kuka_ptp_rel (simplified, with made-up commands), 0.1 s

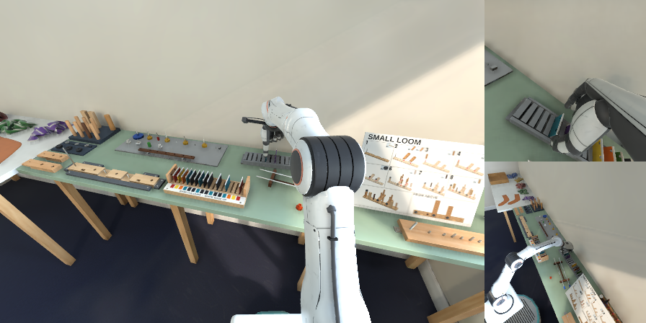R joints -3 32 75 -26 43 12, 826 24 95, 2 0 -100, 98 -20 2, 51, tips 22 16 177, 21 116 178, 9 62 105, -14 57 94, -31 55 84. Torso joints 364. Camera 28 156 643, 78 -1 -62, -1 -100 0

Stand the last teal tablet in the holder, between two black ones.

PTP_REL {A1 0.15, A2 0.05, A3 0.52, A4 0.14, A5 -0.70, A6 0.21}
GRIP(43.8)
